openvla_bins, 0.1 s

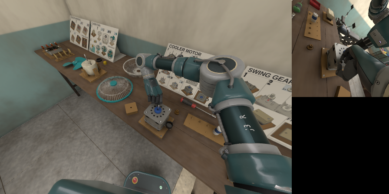R 53 27 560, 1 75 66, 41 60 -69, 6, tips 17 32 106, 18 62 108, 7 44 74, -10 40 66, -22 39 59. Base. Camera 561, 0 -65 -76

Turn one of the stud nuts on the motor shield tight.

128 128 128 128 130 129 0 128 128 128 128 128 128 128 128 128 128 128 128 128 128 128 128 128 128
